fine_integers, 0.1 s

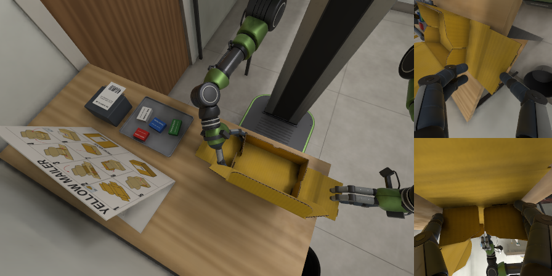R 537 -114 25, -4 67 -74, -100 -6 0, 126, tips 0 -80 142, 12 62 147, -12 72 145. L 526 223 50, 20 -66 -72, -20 69 -69, 56, tips 0 39 146, 12 -34 146, -12 -34 146. Base. Camera 772 -70 670, -34 -24 -91, -49 87 -5
53694,-11443,2460,-18487,17442,7176,12610,0,-7965,14171,1152,6190,14686,-1151,7174,14548,52635,22265,4997,-3943,27854,-11212,5618,0,3891,14581,1152,-3441,14629,-1152,-3432,14637,0,0,0

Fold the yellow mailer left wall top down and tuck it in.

53657,-11022,2398,-18358,17468,7173,11427,0,-4840,14986,1152,1998,14485,-1152,5075,15127,52619,21071,6641,-3971,27794,-11492,3935,0,2491,14381,1151,-3531,14665,-1152,-3523,14674,2,1,3
